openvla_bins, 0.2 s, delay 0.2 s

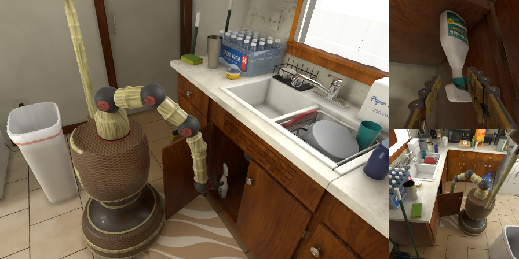R 163 351 1684, 44 9 89, -82 -37 44, 49. Camera 1528, 3 -82 -57

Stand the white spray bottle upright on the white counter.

129 132 133 130 129 128 94
